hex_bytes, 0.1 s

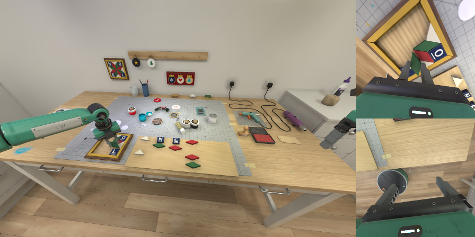R 536 300 250, 0 100 0, 100 0 -3, 110. L -360 514 442, 0 100 1, 78 -1 63, 29. Base. Camera 563, 0 61 79, 100 0 0

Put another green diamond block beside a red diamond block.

80080080080080080000080080081A800800800C85800800800
